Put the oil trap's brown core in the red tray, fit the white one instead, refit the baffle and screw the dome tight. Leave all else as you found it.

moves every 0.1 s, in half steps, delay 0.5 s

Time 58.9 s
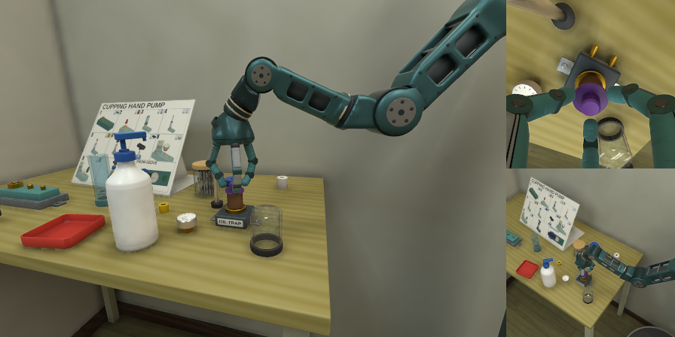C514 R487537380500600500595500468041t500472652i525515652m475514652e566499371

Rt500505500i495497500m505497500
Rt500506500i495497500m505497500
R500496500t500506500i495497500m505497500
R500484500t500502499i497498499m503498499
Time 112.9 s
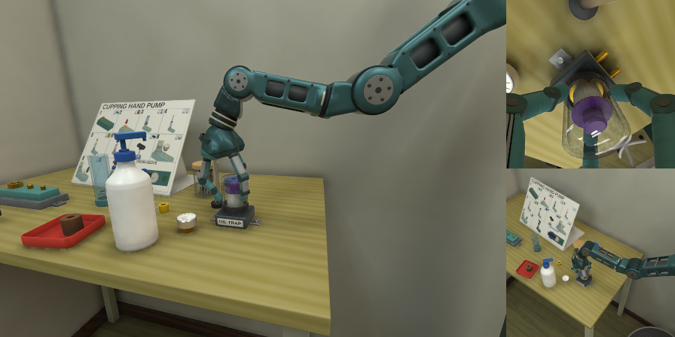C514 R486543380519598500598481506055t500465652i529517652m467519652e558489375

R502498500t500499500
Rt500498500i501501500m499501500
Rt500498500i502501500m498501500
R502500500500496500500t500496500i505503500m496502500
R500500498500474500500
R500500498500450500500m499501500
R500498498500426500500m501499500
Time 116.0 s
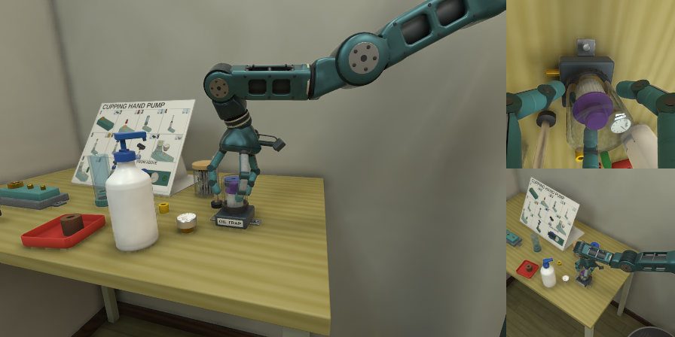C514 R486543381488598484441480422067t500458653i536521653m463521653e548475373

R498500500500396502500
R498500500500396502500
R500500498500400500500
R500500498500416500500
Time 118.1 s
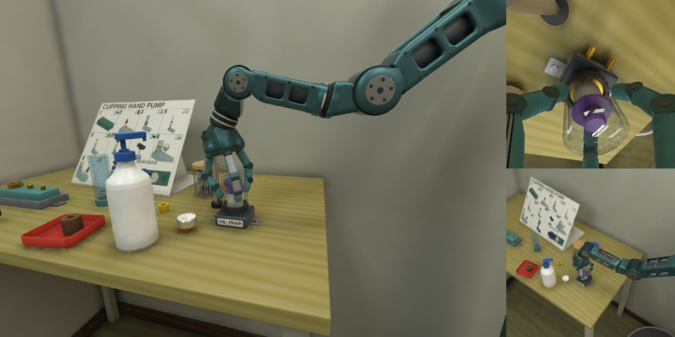C514 R486543380519598494593480469057t500463653i530518653m467519653e557489373

R502498502500604500500
R502498502500604500500
R500498502500606500500
R500498502500606500500
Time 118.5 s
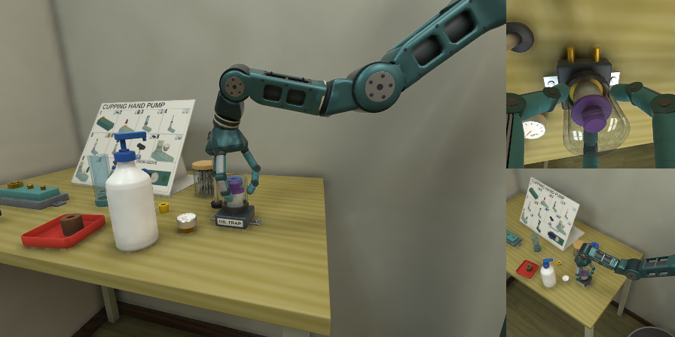C514 R487543380513598484562480424055t500464652i530517652m467519652e556488372

R500498502498604500500
R500498502498604500500
R500498502498604500500
R500498502498606500500
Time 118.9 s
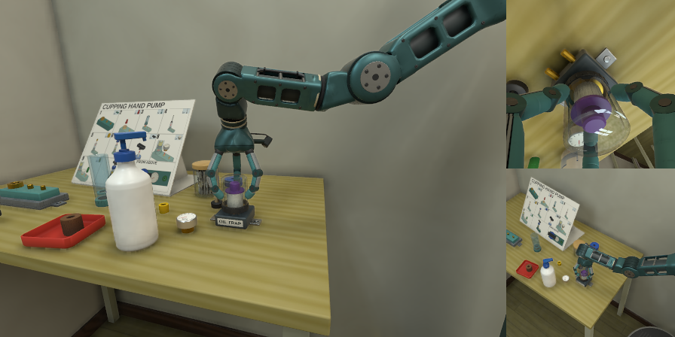C514 R487543380495598481480480404055t500465652i530517652m467519652e552482371

R498498502498606500500
R497498504500606500500
R499498504500606502500
R499498504498606502500
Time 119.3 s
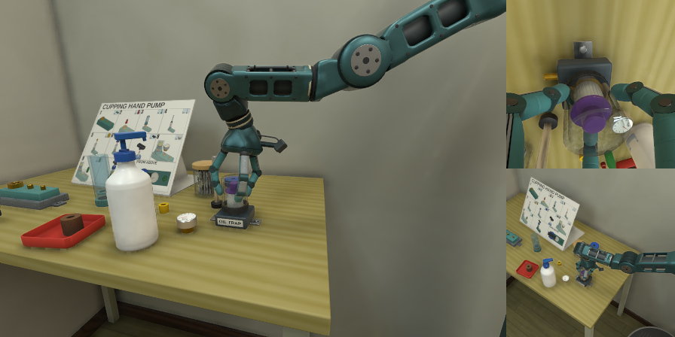C514 R487543380484598488424480439055t500464652i530518652m468519652e549476372

R499498504498606502500
R499498504498606502500
R499498504500606502500
R499498506500606502500m522487492
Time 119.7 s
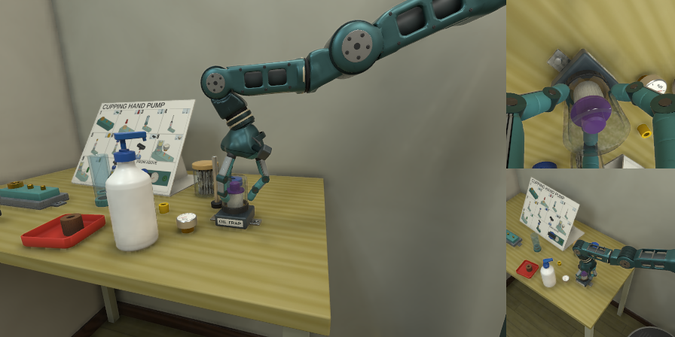C514 R487543379481598505404480521055t500464652i530518652m468518652e546471375

R499498506500606502500
R499498506500606502500
R499498506500606502500
R499498506500606502500
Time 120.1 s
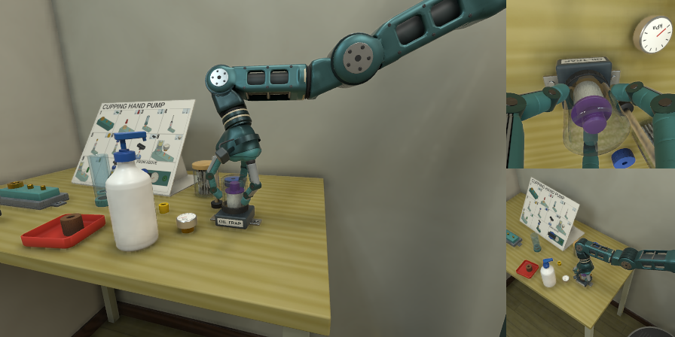C514 R486543379488598516440480577055t500464652i530518652m468518652e548474376

R501498506500606502500
R501498506500604502500
R501498506502604502500
R501498504502602502500
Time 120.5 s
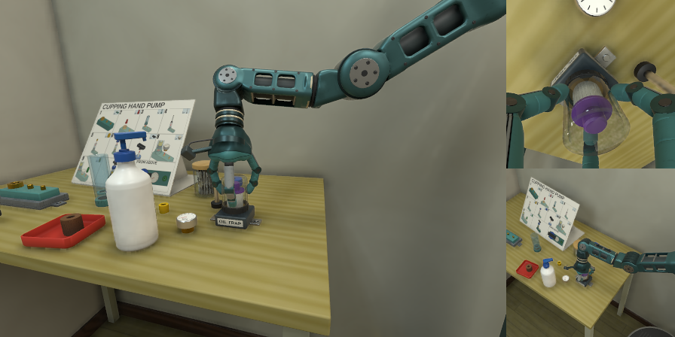C514 R486543379505598520522479595055t500464652i530517652m468518652e553482377

R501498504502586502500
R501498504500564500500
R502498502500534500500
R500498502502510500500
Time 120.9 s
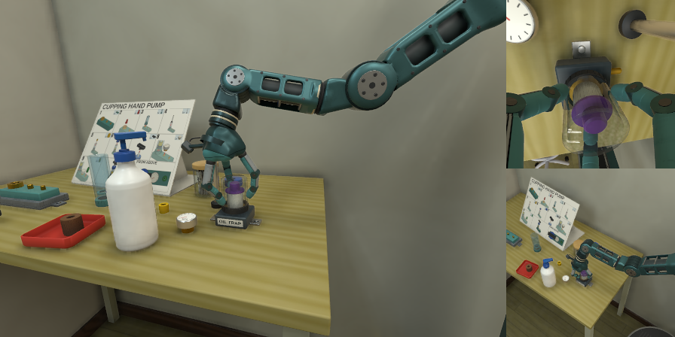C514 R486543380518598510583480551055t500464652i530517652m468518652e556487376

hold
hold
R502498502t500509498i489493497m512493497
Rt500501500i499500500m500500501
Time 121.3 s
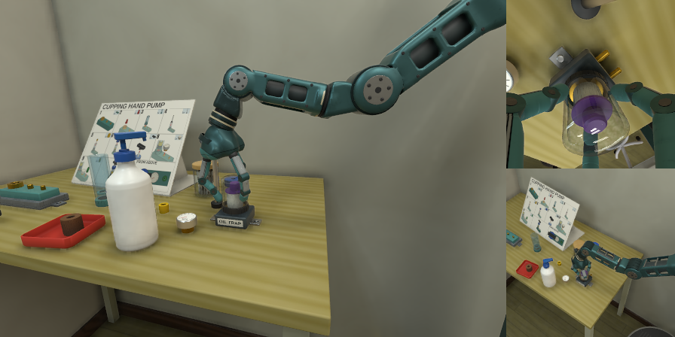C514 R486543380520598500598480506055t500464652i530517652m468519652e558489375

Rt500499500i501500500m499500500
Rt500499500i501501500m499501500
Rt500498499i502501499m499501499
R502500500500496500500t500498500i502501500m498501500
R502500498500476500500t500497500i503502500m498501500
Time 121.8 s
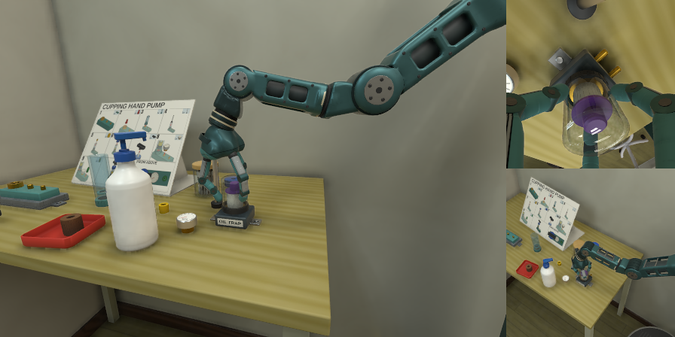C514 R486543380520598501598480506058t500463652i531518653m467519653e558489374

R500500498500450500500t500498500i502501500m498501500
R500498498500424500500t500499500i502501500
R500498498500406500500i502501500
R500500498500398500500
R502500498498396500500
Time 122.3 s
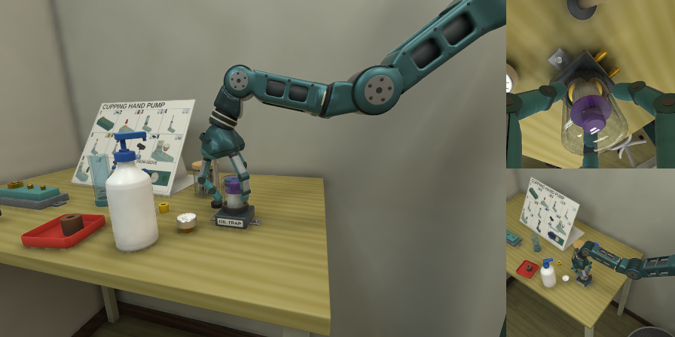C514 R486543380520598503597480513063t500460652i533519652m464521653e558489375

R502500498498396500500
R502498500500396500500
R502498500500396500500
R502500500500396500500
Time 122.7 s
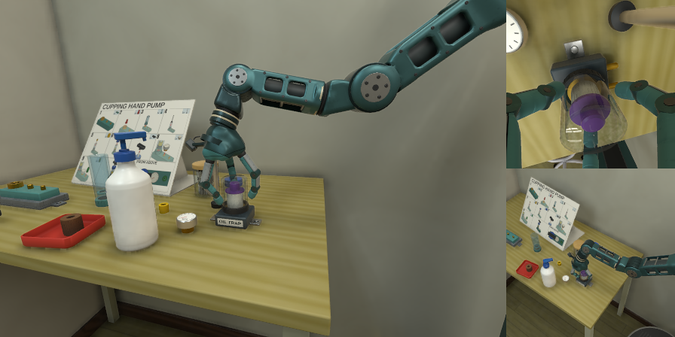C514 R486543380515598513575480563066t500458652i535520652m463521653e557487376

R502500500500396500500
R502498502500396500500
R502498502500396500500
R502500500500396500500
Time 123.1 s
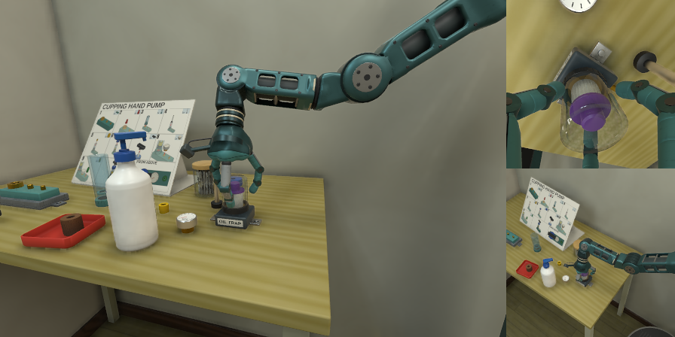C514 R487543380499598520498480598067t500458652i536521652m463521653e552481377

R500500500500396500500
R500500502500396498500
R500498502500396500500
R500498500500396500500
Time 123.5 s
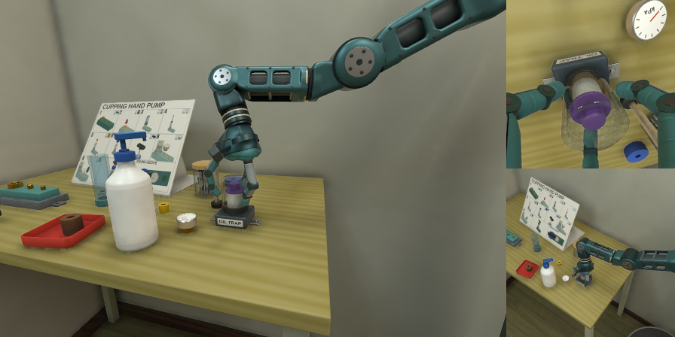C514 R487543380485598514429480567067t500458652i536521652m463521653e548475377

R500500500500396500500
R500500502500396500500
R500500502502396500500
R498500500502396500500
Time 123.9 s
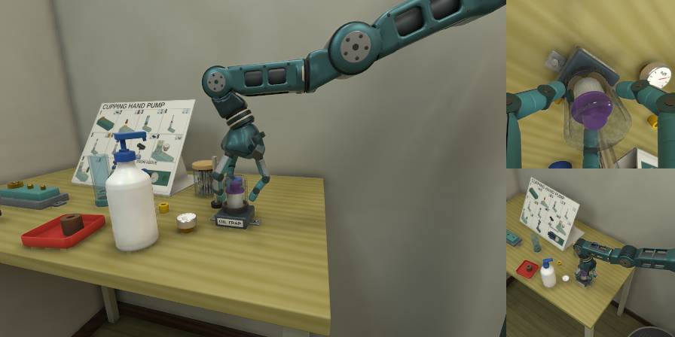C514 R486543380480598499402480497067t500458652i536521652m463521653e546471375

R498500500500396500500
R498500500500394500500
R500500500500396500500
R500500500500396500500
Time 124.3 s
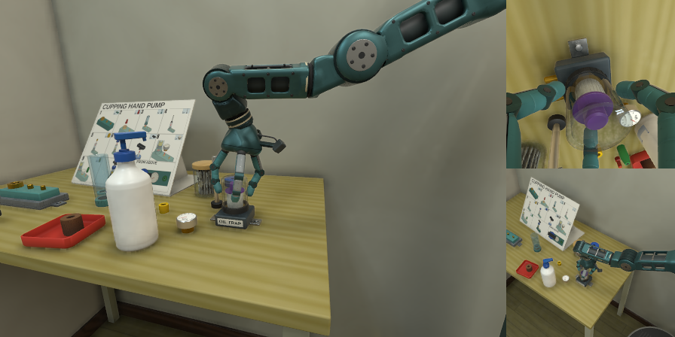C514 R486543381486598485434480428067t500458652i536521652m463521653e548476373

R498500500500396500500
R498500498500396502500
R498500498500396502500
R500500500500400500500
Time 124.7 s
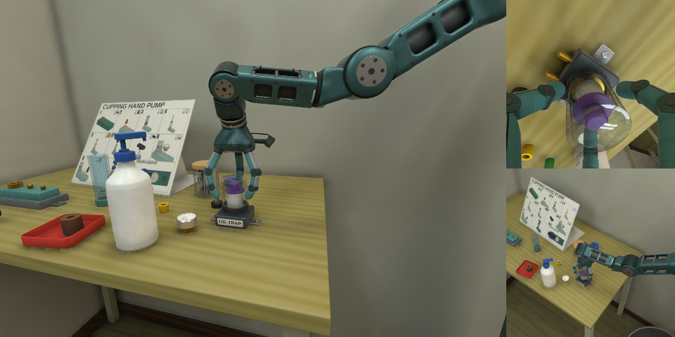C514 R486543380501598480505480402067t500458652i536521652m463521653e553483372

R500500500500416500500
R500500500500438502500
R500500500500466502500
hold
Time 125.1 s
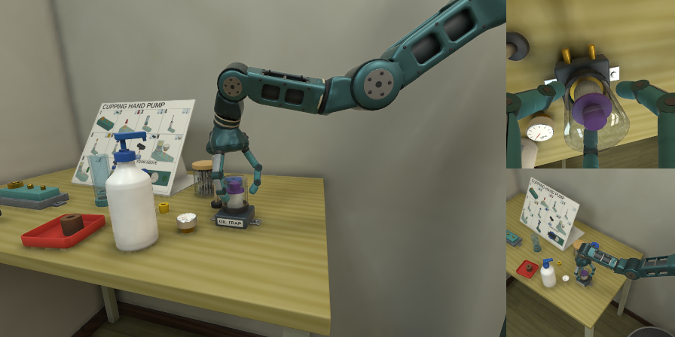C514 R486543380515598486573480435067t500458652i536521652m463521653e556487372

hold
Rt500502500i498499500m503498499
Rt500504500i496498500m505497499
Rt500504500m505497500
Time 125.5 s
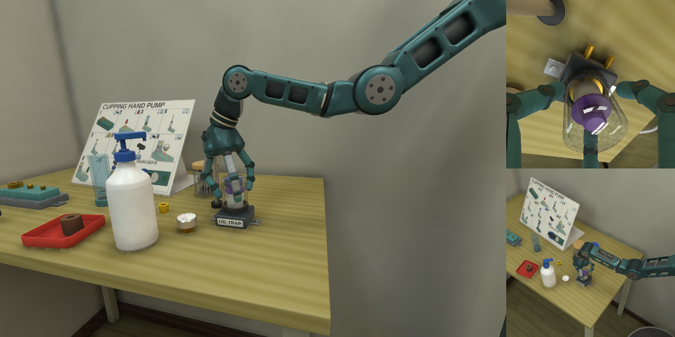C514 R486543380519598495595480476067t500458652i536521652m463521653e558489374

Rt500504500i496498500m504498500
R500500502t500504500i496498500m499500500
R500500502500504500500t500499500i496498500
R500500502500524500500t500501500i499499500m502499500
R502500502500550500500t500507498i491495497m512493497
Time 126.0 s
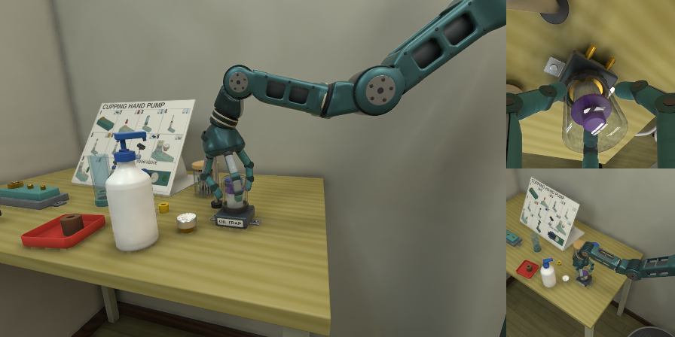C514 R486543380519598495595480476061t500461652i533519652m466520652e558489374

R502500502500576498500t500515496i483490494m520489494
R502500502500594498500t500519494i478487491m524486491
R502498502500602500500
R502498502500604500500
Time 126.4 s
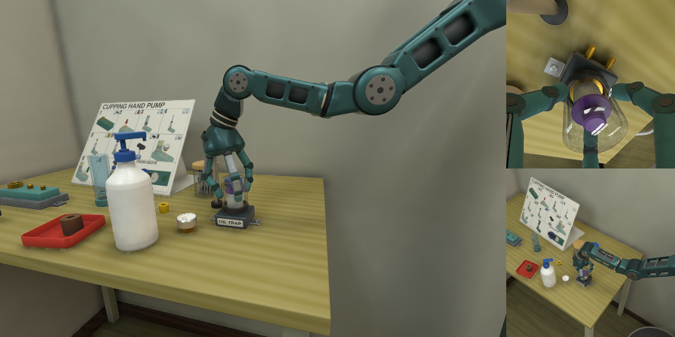C514 R486543380519598494594480473060t500462652i531518653m465520653e558489374

R502498502500604500500t500516495i479488491
R500498502500604500500
R500498502500606498500
R500498502500606498500
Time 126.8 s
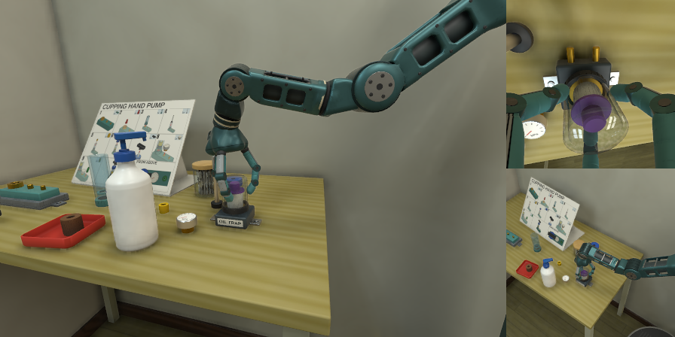C514 R487543380511598483554480418055t500465652i529517652m467519652e556487372

R500498502500604500500
R499498504500604500500
R499498504498606500500
R499498504498606500500
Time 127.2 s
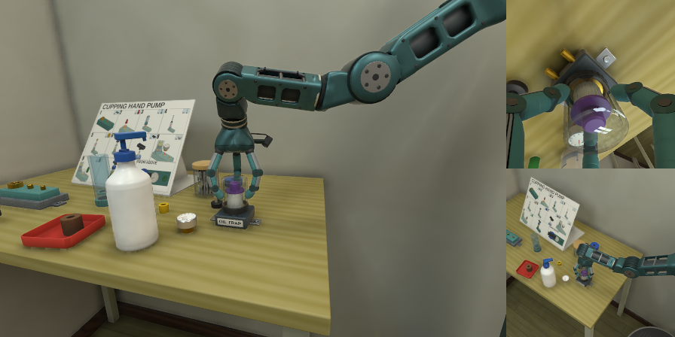C514 R487543380496598480480480404055t500465652i530517652m467519652e552482372

R497498504498606500500
R497498506498606500500
R497498506498606500500
R499498506500606502500
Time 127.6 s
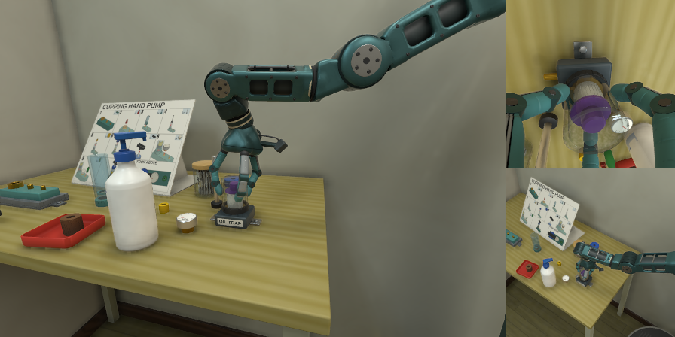C514 R487543379483598490418480447055t500465652i530517652m467519652e548475373

R499498506500606502500
R499498506498606502500
R499498506498606502500
R499498506498606502500m523488491
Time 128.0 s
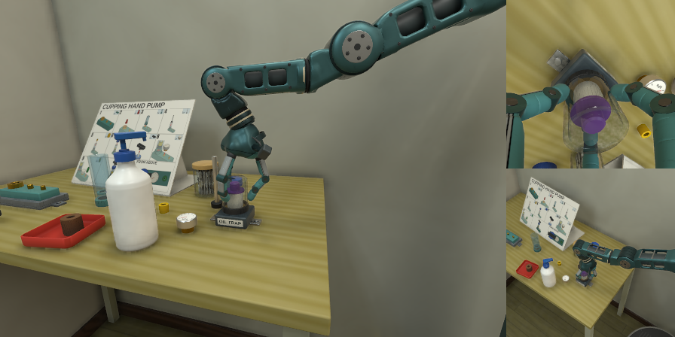C514 R487543379480598503403480511055t500464652i530517652m468519652e546470374

R501498506500606502500m523488491
R501498506500606502500m523488491
R501498506500606502500m523488491
R501498506500606502500m523488491
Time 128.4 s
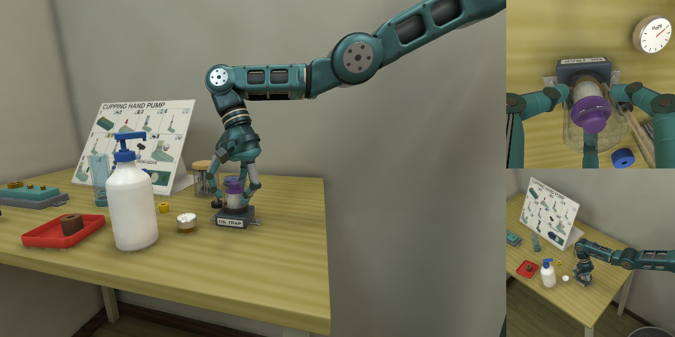C514 R486543379490598517448480583055t500464652i530517652m468519652e549476377

R501498506500606502500m523488491
R501498506500606502500m523488491
R503498507500606500500m523489491
R502498500500480500500t500519494i481488492m522489491
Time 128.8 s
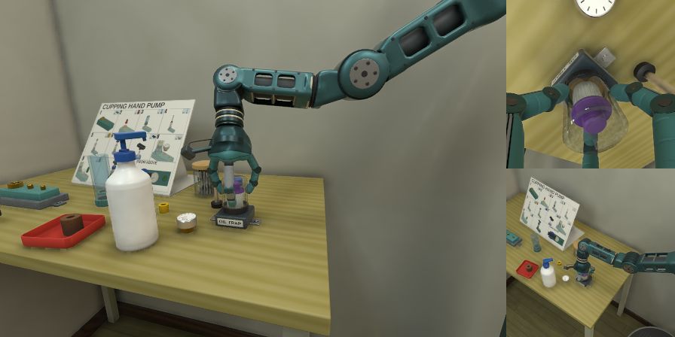C514 R486543379505598520522480595055t500464652i530517652m468519652e553483377

Ri480488492m520490492
Ri479487491m519491492
Ri479486491m519490492
Ri479486491m519490492
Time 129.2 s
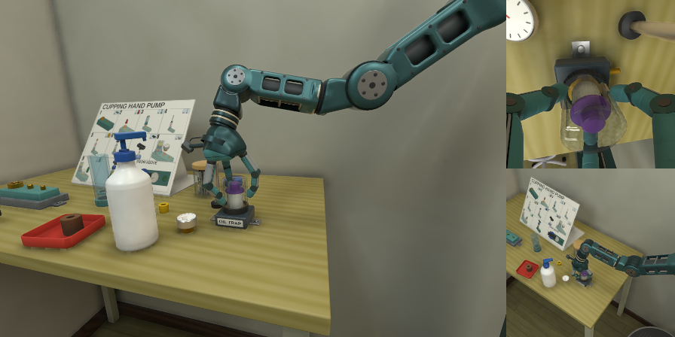C514 R487543380518598510581480555055t500462652i530517652m470518652e556487376

R498500502502502500500i479486491m519490492
R498498502502512500500i480486491m519490492
R497498504500524500500i480485491m519490492
R497498504500530500500i480485491m519490492
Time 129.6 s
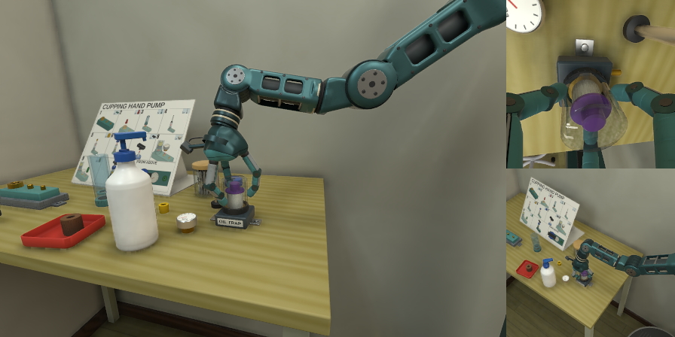C514 R487543380514598515565480574055t500462652i530517652m470517652e555486377

R497498504502530502500i480485491m520490492
R497498504502518502500i480485491m520490492
R497498504500508500500i480484491m520490492
Ri480484491m519490492
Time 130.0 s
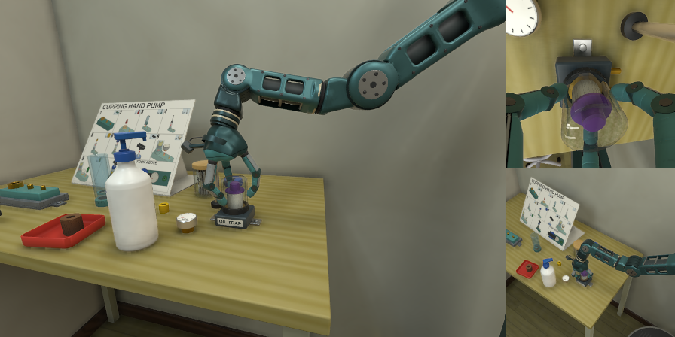C514 R487543380515598514569480569055t500462652i530517652m470518652e556486376

Ri480484491
R497498504502506500500i480483491
R497498504502514500500i480483491
R497498504502520500500i480483491
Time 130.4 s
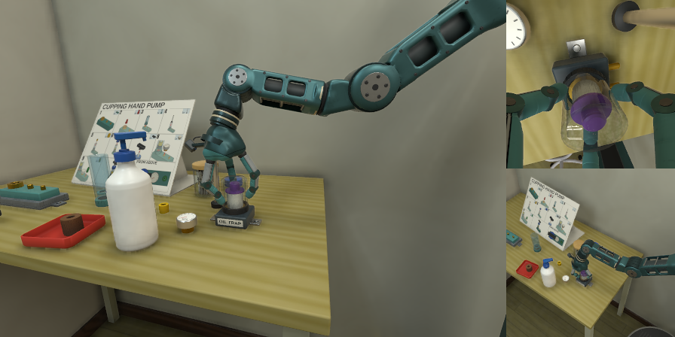C514 R487543380516598511579480558055t500462652i530518652m470517652e557487376

R497498506502516502500i480483491m519490493
Ri480482491m518490493
R497498506502510500500i480482491m518490493
Ri480482491m518491493
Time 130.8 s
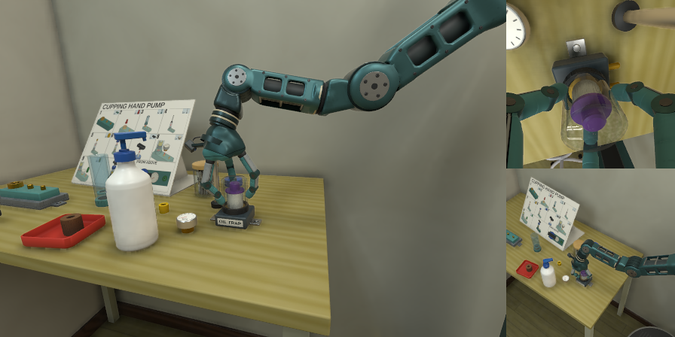C514 R487543380517598511579480557055t500462652i530518652m470517652e556487376

Rt501519494i480482491m518491493
Rt500514497i485488495m513493496
Rt500504499i496496499m504498499
Rt500499500i501500500m499500500
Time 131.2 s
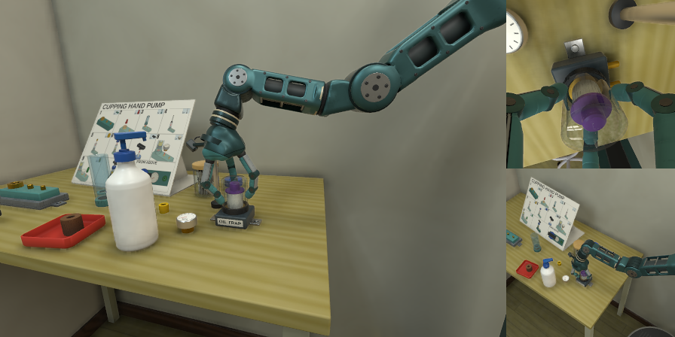C514 R487543380517598510582480554055t500462652i530518652m470517652e556487376

Rt500499500m499501500
Rt500498500i501501500m499501500
Rt500498500i502501500m499501500
R498496502t500495500i507504500m494504500
R500482500t500491499i509505500m490506499
R500464498t500493500i508505500m490506499
